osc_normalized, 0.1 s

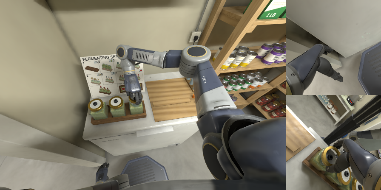R 457 -64 1025, 0 7 -100, -99 -12 -1, 73, tips 15 4 124, 24 93 126, 6 92 125, -10 43 56, -22 41 51. L 171 237 521, 0 0 -100, -100 1 0, 96, tips 15 12 123, 21 -106 124, 4 -106 125, -13 -107 122, -28 -104 102. Base. Head -14 52. Camera 106 -19 1483, 60 -15 -79, -25 -97 0

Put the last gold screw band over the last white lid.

[-0.001, -0.004, -0.015, 0.047, -0.006, 0.000, -0.21, 0.000, 0.000, 0.000, 0.000, 0.000, 0.000, 0.000, 0.000, 0.000, 0.000, 0.000, 0.000, 0.000, 0.000, 0.000, 0.000, 0.000, 0.000, 0.000, 0.000, 0.000, -1.00, 0.000, 0.000, 0.000, 0.000, 0.000, 0.000, 0.000, 0.000, 0.000, 0.000, 0.000, 0.000, 0.000, 0.000, 0.000, 0.000, 0.000, 0.000, 0.000, 0.000]
